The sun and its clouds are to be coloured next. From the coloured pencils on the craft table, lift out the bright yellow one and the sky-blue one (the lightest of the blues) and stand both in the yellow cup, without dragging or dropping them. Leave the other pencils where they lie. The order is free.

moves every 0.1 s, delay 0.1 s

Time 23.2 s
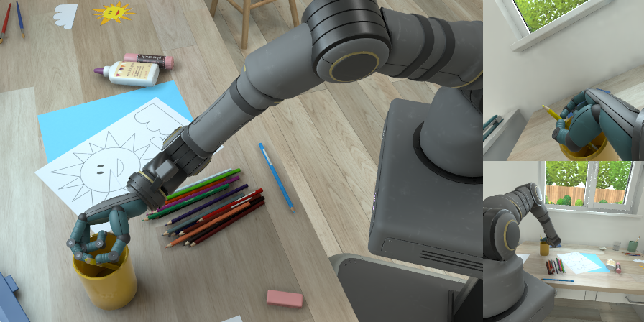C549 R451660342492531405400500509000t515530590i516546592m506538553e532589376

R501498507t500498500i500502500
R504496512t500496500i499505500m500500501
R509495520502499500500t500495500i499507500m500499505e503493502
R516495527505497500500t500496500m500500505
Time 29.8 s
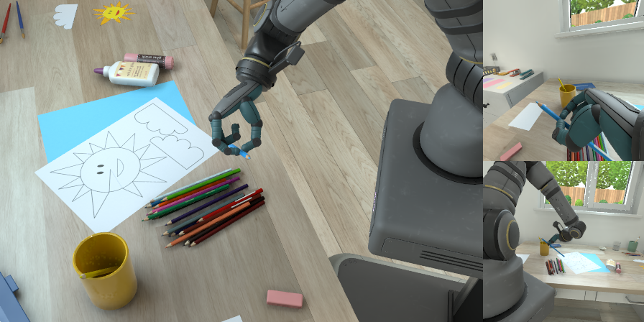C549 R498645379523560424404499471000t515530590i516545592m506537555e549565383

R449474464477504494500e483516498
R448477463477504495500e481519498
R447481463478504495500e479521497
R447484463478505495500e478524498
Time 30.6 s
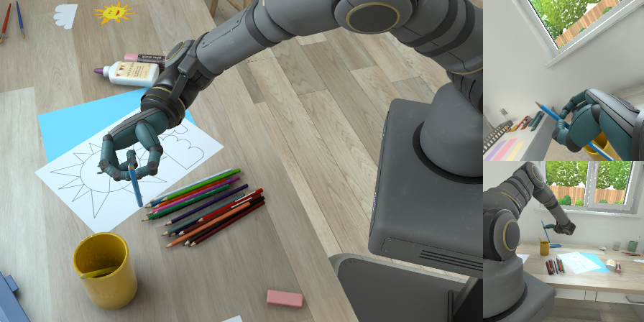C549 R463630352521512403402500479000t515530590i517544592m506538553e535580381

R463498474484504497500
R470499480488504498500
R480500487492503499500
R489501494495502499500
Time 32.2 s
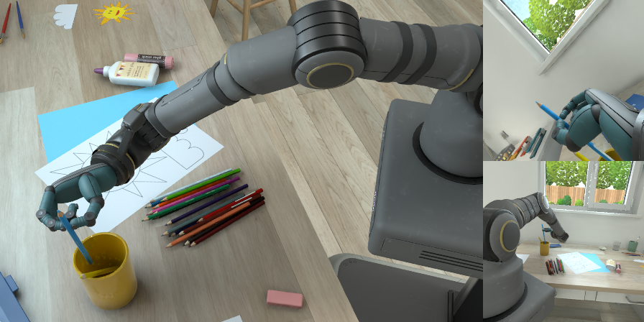C549 R447643342517499401401500483000t515530591i516545592m506537556e527601382

R500537502
R500527503501501500500
R500519503
R501510502
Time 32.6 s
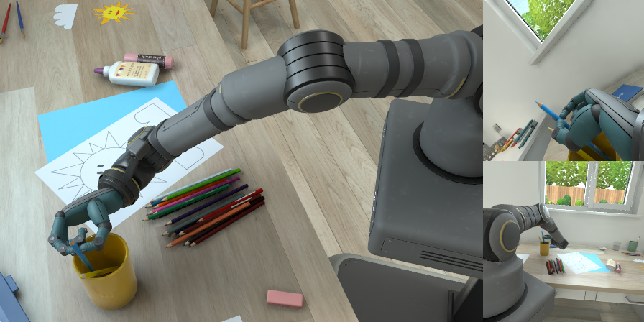C549 R447656342517502401401500483000t515530591i516545592m506537556e525609382

R500504501
hold
hold
hold
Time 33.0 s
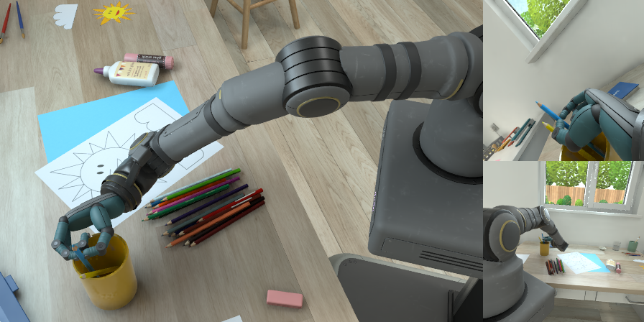C549 R447657342516502401401500484000t515530591i516545592m506537556e525610383

R501500501t500501499i500499499
R500500502t499500500i500499500
R500500502t500499500i500501500
R500499503t500498500i500502500
R500498507t501497500i500503500
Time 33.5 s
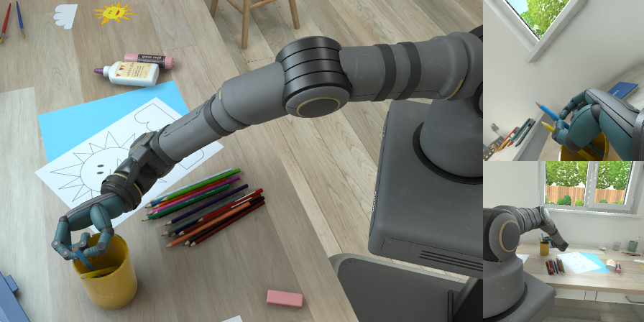C549 R447658343516502401401500484000t515529591i516545593m506537556e525610383

R499496512t500495500i499507500m500500501
R497492521t499492501i499510500m500500504
R496487528t499495500i499508499m500500505
R495481535
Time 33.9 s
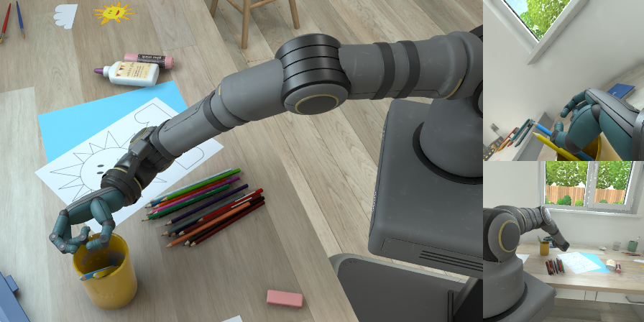C549 R446656347516502401401500484009t515523591i515554592m506537558e525609386

R495476537m500500503
R495475534
R496478526
R498486516
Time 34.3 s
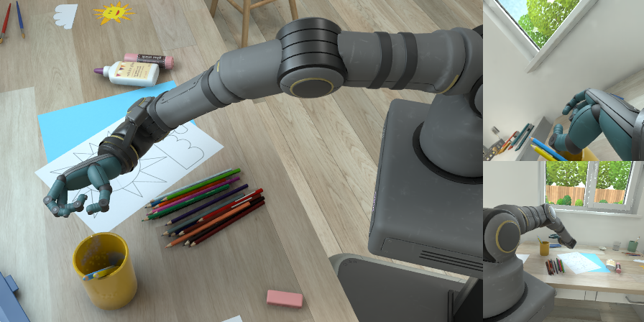C549 R445649358516502401401500484012t514522591i515556592m506537562e525606391

hold
hold
hold
hold
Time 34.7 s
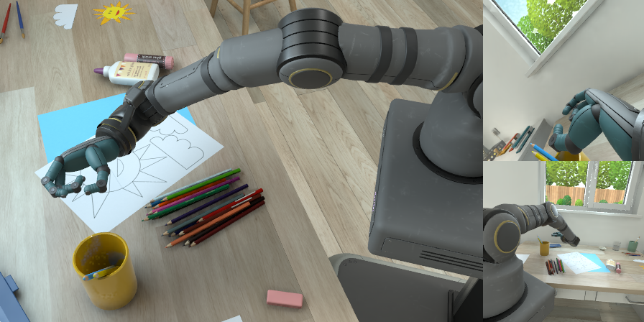C549 R444646361516502401401500484012t514522591i515556592m506537562e525606392

hold
hold
hold
hold
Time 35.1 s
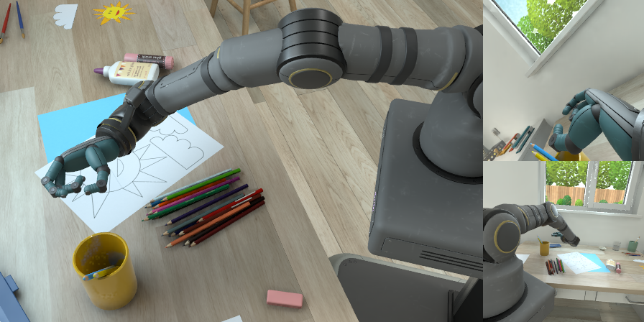C549 R444646361516502401401500484012t514522591i515556592m506537562e525606392

hold
hold
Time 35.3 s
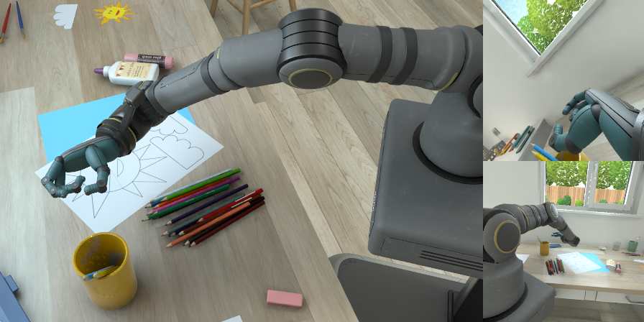C549 R444646361516502401401500484012t514522591i515556592m506537562e525606392

R500499501
done
